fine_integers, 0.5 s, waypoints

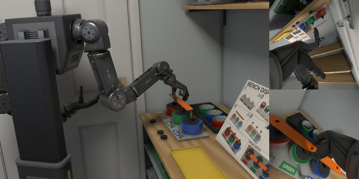R 370 -510 131, 0 0 -100, 45 -89 0, 23, tips 13 21 104, 20 57 106, 6 57 105, -8 35 47, -18 35 43. L 253 -71 204, 28 -39 88, -1 91 41, 81, tips 13 10 103, 18 -89 104, 3 -90 105, -11 -90 102, -24 -88 86. Base. Camera -1088 -736 607, 92 29 -27, 28 -96 -7
37009,-50956,13124,-30515,-7292,0,2328,1279,2134,10418,1970,5727,10557,574,5716,10516,-836,3512,4728,-1836,3454,4289,25257,-7131,20388,4207,2789,697,8060,1265,1045,10327,1772,-8908,10424,335,-8957,10524,-1052,-9009,10211,-2364,-8790,8572,0,0,0

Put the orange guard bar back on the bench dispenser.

37812,-51936,11787,-30594,-7283,78,876,1366,3387,10106,1881,5004,10391,536,4990,10275,-842,3522,4702,-1807,3458,4293,25186,-7131,20395,4252,2821,685,8060,1263,1034,10330,1773,-8906,10425,333,-8955,10524,-1054,-9008,10211,-2366,-8789,8573,6,5,7
